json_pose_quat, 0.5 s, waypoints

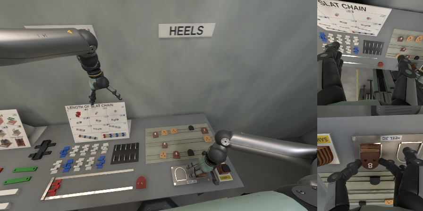R 288 -297 874, -1 0 -100, -1 100 0, 37, tips 0 -28 144, 23 78 145, 0 26 146, -23 78 145. L 640 221 1197, 0 0 -100, 0 -100 0, 126, tips 0 76 145, 23 -74 147, 0 -74 147, -23 -74 147. Base. Camera 137 -13 1593, 71 -10 -69, -14 -99 0
{"right": {"position": [0.288, -0.297, 0.874], "rotation": [0.003, 0.005, -1.000, -0.002], "gripper": 0.037, "thumb": [0.000, -0.028, 0.144], "index": [0.023, 0.078, 0.145], "middle": [0.000, 0.026, 0.146], "ring": [-0.023, 0.078, 0.145]}, "left": {"position": [0.640, 0.221, 1.197], "rotation": [0.001, -1.000, 0.000, 0.001], "gripper": 0.126, "thumb": [0.000, 0.076, 0.145], "index": [0.023, -0.074, 0.147], "middle": [0.000, -0.074, 0.147], "ring": [-0.023, -0.074, 0.147]}, "base": [0.000, 0.000, 0.000]}

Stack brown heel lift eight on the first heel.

{"right": {"position": [0.288, -0.297, 0.864], "rotation": [0.003, 0.006, -1.000, -0.003], "gripper": 0.023, "thumb": [0.000, -0.012, 0.140], "middle": [0.000, 0.002, 0.138]}, "left": {"position": [0.640, 0.220, 1.197], "rotation": [0.000, -1.000, 0.000, 0.000]}, "base": [0.001, 0.000, 0.000]}
